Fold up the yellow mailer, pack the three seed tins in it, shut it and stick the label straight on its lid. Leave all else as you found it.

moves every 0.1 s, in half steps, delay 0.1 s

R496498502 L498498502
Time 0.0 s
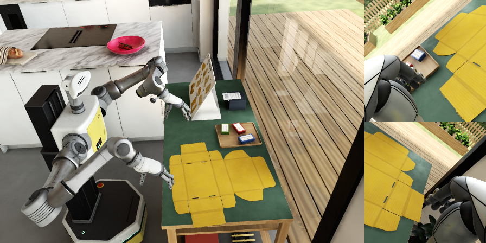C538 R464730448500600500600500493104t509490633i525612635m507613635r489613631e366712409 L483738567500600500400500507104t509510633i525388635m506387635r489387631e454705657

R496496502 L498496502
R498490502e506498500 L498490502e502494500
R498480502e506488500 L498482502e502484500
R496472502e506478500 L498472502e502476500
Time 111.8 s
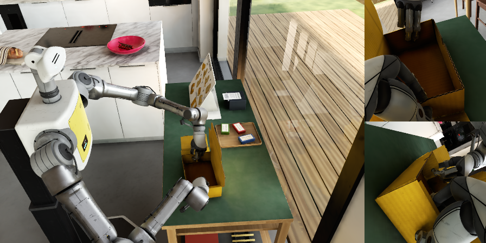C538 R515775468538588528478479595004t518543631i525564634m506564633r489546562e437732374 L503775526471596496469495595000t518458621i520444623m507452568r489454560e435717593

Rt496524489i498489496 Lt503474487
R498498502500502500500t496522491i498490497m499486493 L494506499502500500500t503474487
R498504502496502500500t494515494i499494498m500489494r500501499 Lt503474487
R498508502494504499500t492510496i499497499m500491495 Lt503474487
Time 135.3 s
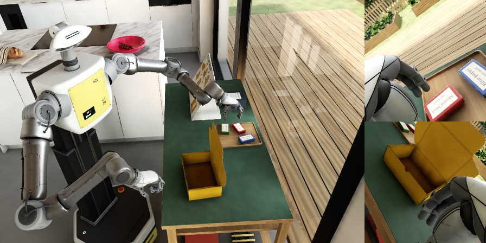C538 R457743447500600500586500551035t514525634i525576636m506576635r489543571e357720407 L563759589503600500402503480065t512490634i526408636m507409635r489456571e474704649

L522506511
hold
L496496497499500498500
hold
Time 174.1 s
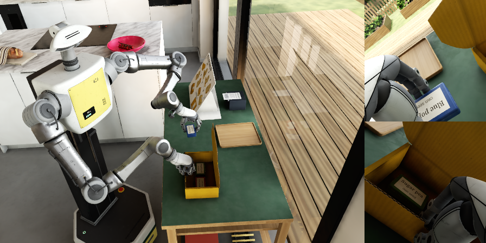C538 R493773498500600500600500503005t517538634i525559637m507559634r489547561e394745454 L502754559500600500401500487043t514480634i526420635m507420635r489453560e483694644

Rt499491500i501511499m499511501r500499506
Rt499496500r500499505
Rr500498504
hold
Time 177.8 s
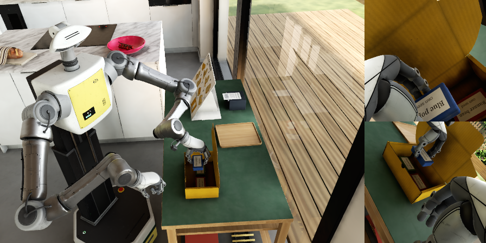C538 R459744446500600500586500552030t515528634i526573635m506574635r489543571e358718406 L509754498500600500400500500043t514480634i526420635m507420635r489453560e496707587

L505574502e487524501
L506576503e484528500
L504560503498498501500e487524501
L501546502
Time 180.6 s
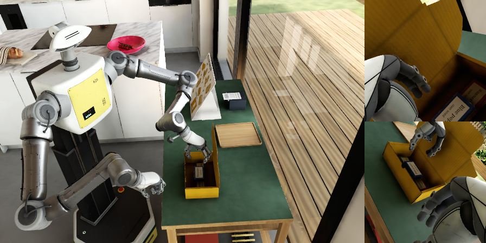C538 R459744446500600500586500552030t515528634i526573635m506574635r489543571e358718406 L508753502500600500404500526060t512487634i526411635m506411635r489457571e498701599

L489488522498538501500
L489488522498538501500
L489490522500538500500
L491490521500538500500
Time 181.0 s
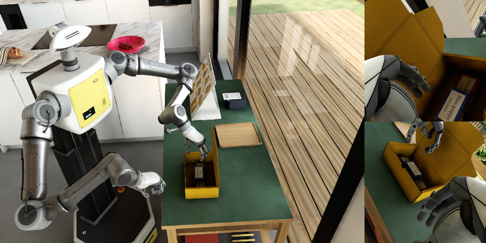C538 R459744446500600500586500552030t515528634i526573635m506574635r489543571e358718406 L506750507500600500417500556060t512487634i526411635m506411635r489457571e498695610

L491490521499538503500
L491490521499538503500
L491488521498538501500
L490488519498538501500e500456532
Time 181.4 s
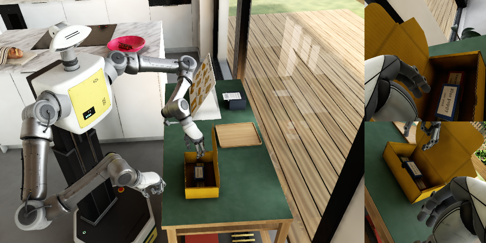C538 R459744446500600500586500552030t515528634i526573635m506574635r489543571e358718406 L504748511500600500436500577060t512487634i526411635m506411635r489457571e498688619

L490488519500538500500
L491488521500538500500
L491488521499538503500
L490490519499538503500
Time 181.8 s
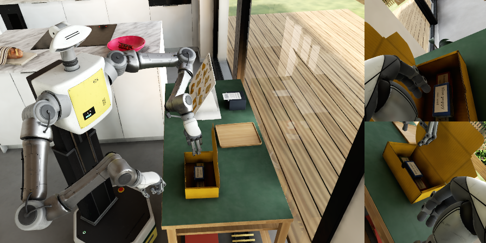C538 R459743446500600500586500552030t515528634i526573635m506574635r489543571e358718406 L502746515501600500461500592060t512487634i526411635m506411635r489457571e497679626

L490488519500538500500
L490488519500538500500
L492490518501534502500
L492494511501520502500
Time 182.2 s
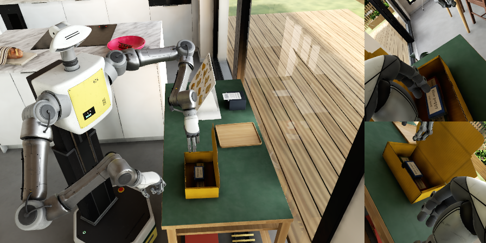C538 R459743446500600500586500552030t515528634i526573635m506574635r489543571e358718406 L501744519501600500485500599060t512487634i526411635m506411635r489457571e497669629

L496496505
hold
L498498501500500500500
B500500501
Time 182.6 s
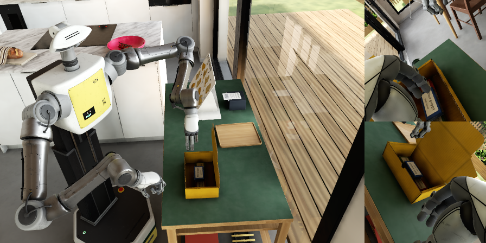C538 R459743446500600500586500552030t515528634i526573635m506574635r489543571e358718406 L500743520500600500497500600060t512487634i526411635m506411635r489457571e497666630

B501495508
L498500501 B503486520
B505476535
B507467548
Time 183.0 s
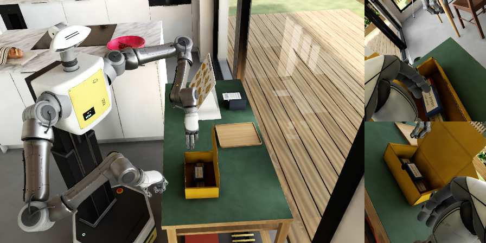C538 R461743447500600500584500554030t515528634i526573635m506574635r489543571e361718404 L500743523500600500495500600060t512487634i526411635m506411635r489457571e494666631

B509460559
B510455567
B511452571
B512451573
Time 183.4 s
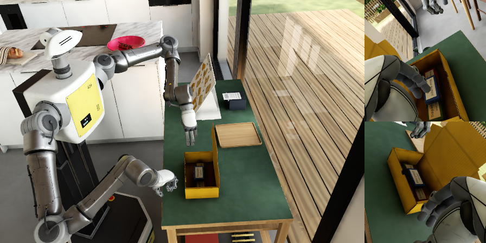C538 R474744448500600500572500569030t515528634i526573635m506574635r489543571e381718389 L498743530500600500475500597060t512487634i526411635m506411635r489457571e474666635

B512453572
B511457566
B509462557
B506469546
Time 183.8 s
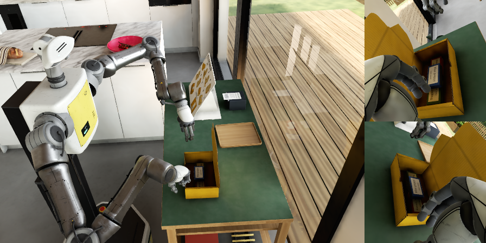C538 R488744454500600500556500583030t515528634i526573635m506574635r489543571e410718377 L494743538500600500456500590060t512487634i526411635m506411635r489457571e449666637

B504478533
B502488518
hold
hold
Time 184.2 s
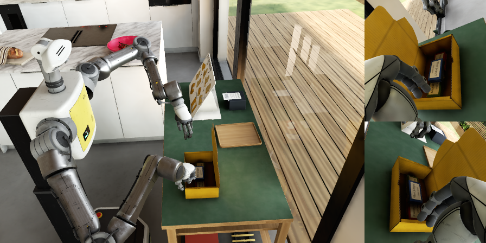C538 R492744456500600500549500587030t515528634i526573635m506574635r489543571e424718373 L492743541500600500449500586060t512487634i526411635m506411635r489457571e436666636

hold
hold
hold
R512492496504486494500t500498500i500502500m500502500 L512492500496514494500t500498500i500502500m500502500
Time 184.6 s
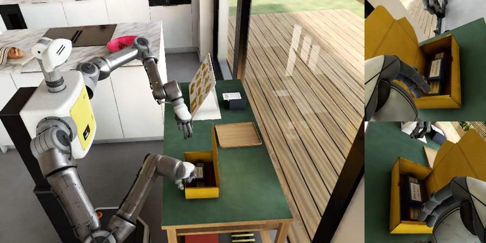C538 R492743457500600500549500587030t515528634i526573635m506574635r489543571e424718373 L492743542500600500449500586060t512487634i526411635m506411635r489457571e436666636

R526486494508472490500t499495500i500506500m500505500 L526488504492528490500t501495500i500505500m500505500
R534486492510468488500t499493500i500507500m500507500 L532486506492532488500
R534486492510468488500t499495500 L534484504492532486500t501496500i500505500m500505500
R532484492510468486500 L534482504490532486500t501496500i500504500m500504500
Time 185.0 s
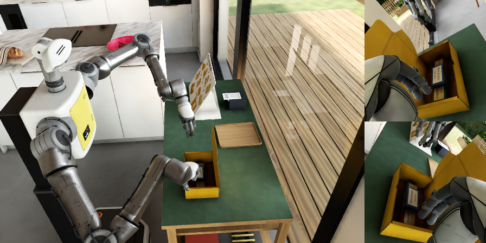C538 R499741456507600506532492595041t514522634i526580635m506580635r489543571e426715372 L498741542507600494467508594051t513483634i526416635m506415635r489457571e438661635

R532484492510468486500 L534484504490532488500i499502500m500502500
R532484492510468486500 L532484504492532488500t501485498i499507499m500507498r500500498
R534484492510468488500 L530484504492532488500t500499500i500501500m500501500r500500501
R534486494508468488500 L532484504490534486500r500500501
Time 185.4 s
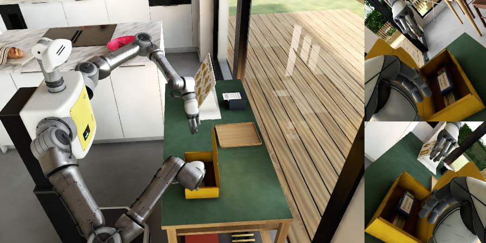C538 R505739455513598515510484598044t514521634i526581635m506581635r489543571e430712373 L505739543513598486488516598040t514477633i525420635m506420635r489457571e440658632

R534486494508468486500 L532486504490534486500i500497501
R534484492510468486500 L534486506492532488500e522538480
R532484492510468488500 L534486504492532488500e526536474
R534486492508468488500 L534484502490532488500e528536470
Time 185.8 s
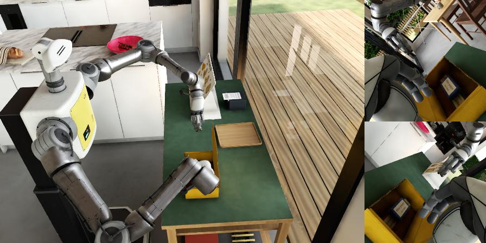C538 R514735454518595527481477595044t514521634i526581635m506581635r489543571e437710376 L514735544519595474517523596044t514479634i525419636m506419635r489457571e443667630

R534486492508468488500 L534486506490532488500
R534486492508468488500 L534486506492532486500
R534484492508470486500 L534486504492532486500
R534486494508470486500 L534486504492532488500
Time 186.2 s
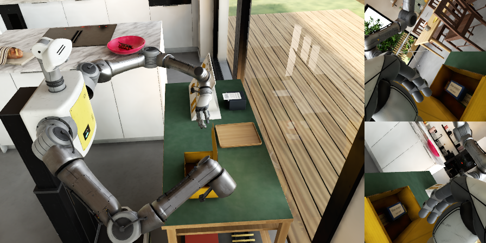C538 R522732452519591538457473586044t514521634i526581635m506581635r489543571e445707383 L521732544520590462542527587044t514479634i525419636m506419635r489457571e449674624

R532488494508470488500 L532486504492530488500
R518490496506480492500 L520492502496518492500
R504494498
R496496500498500500500
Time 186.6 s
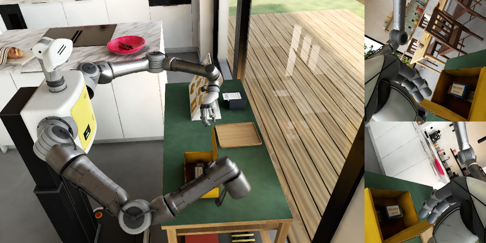C538 R528730452518587546441472576044t514521634i526581635m506581635r489543571e453702391 L527730545519587454558528577044t514479634i525419636m506419635r489457571e455678616

hold
hold
hold
R496512522500500496500t500503500i500497500m500497500 L496512478500502496500t500497500i500503499m500503500
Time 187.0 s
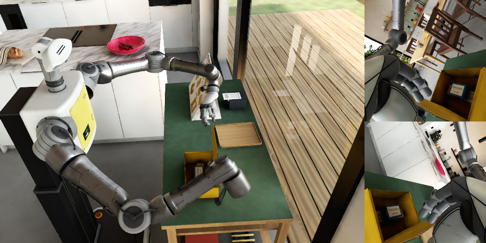C538 R528730452518587546441473576044t514521634i526581635m506581635r489543571e454702391 L527730545519587455558527577044t514479634i525419636m506419635r489457571e455678616

R492524542500500492500t501509499i499496500m500496499 L492522458500502492500t500492499i500505499m500503499r500500499e508510486
R494526546t500501500i500499500m500499500 L494526454t500499500i500502500m500501500r501500500
R500520540t500504500i500498500m500497500 L500520460t500497500i500501500m500502500r500500499
R504518534t500498500i501500500m500499500 L504518466t501488498i500505499m500507499r500500498
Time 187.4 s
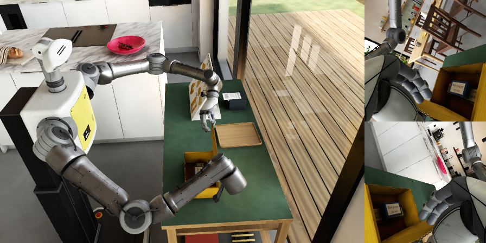C538 R528735460521587545440475576037t514525634i525578635m506578635r489543571e453706393 L527735537521587455559525576037t514475634i525423635m506422635r490457571e456679614

R502516526t500499500 L504516472t501480495i499509498m500510497r500500497
R500508516i500501500m500501500 L500508484t499505501i500498501m500498501r500500501
L496500494t498513502m500494502
R496496500 Lt497516503m500493502
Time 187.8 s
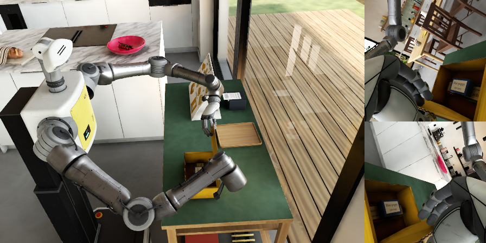C538 R529738464521587546440474576037t514524634i526578635m506577635r489543571e454708397 L528738532521587455559525577021t516465632i525428634m507428634r490457569e458682610

Rt500501500i500498500m500499500 Lt500501501i500502500m500501500
Rt501504500i500495500m500496500 Lt501495499
Rm500496500 Lt502480496i499509498m500509498r500500498
Ri500499500m500499500 Lt501496500i500503500m500502500r500500501
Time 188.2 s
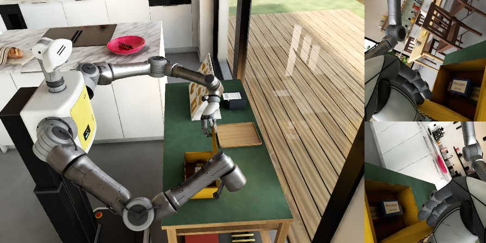C538 R528738464521587546440475576032t515527634i526575635m506575635r489543571e454708397 L528738532522586455559525577031t515473634i525426635m506425635r489457571e458682610

Rt501514497i499493499m500494498r500501498 Lt500498500i500502500m500502500r500500501
Rt500501500i500499500m500498500r500500501 Lt500493498i500504499m500505498r500499498
Rt500506498i499496499m500496499r500500499 Lt501486496i500507498m500508497r500500497
Rt499504499r500500497 Lt500493498i500504499m500505499r500500497
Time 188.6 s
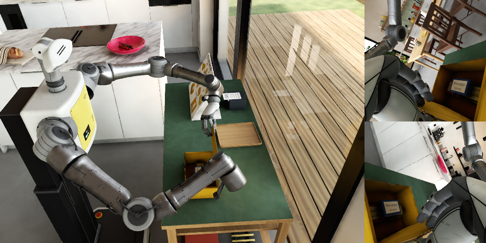C538 R528738464521587546440475576021t516533633i525570635m506572634r489544570e454708397 L528738532522586455559525577021t516467633i525430635m507428635r489456571e458682610

R498498500500502500500t500504499 L496498500500498500500t499495499i500502500m500505499r500500497
R494500494498506500500t500510497i500496499m500494498r500500497 L494500504504492500500t500484494i499507498m499511496r500500497
R490502490494512500500t501519493i499492497m500490496r500500497 L490502508506488502500t502472488i498513496m499516493r500500497
R484504494490520502500t501523491i499490497m499487495r500500497 L486502506508482502500t502473487i498511495m499517492r500499497
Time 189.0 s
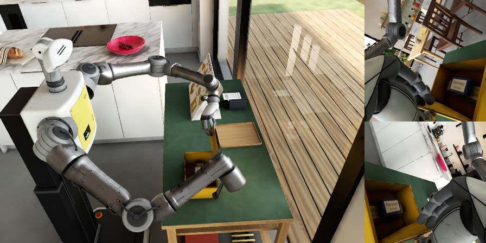C538 R528738464522587545441475577018t516535632i525568634m507571634r489544567e454708396 L528738532522587456557525578011t517461632i525437633m507430634r489456566e458682611

R480502500490524504500t501521491i499491497m499485494r500501497 L482502502510476502500t501476489i499509497m499522491r500499497e486478526
R478500504490528502500t500519491i499493498m499482492r500501497 L480502498512470502500t501478490i499510496m499522491r500499497
R480502506488530502500t500518492 L480502496514468502500t500478490i499512496
R480502510488532500500t500522490i499490497m499478491r500501498 L478504492512468500500t501475488i498513495m498521491r500499498
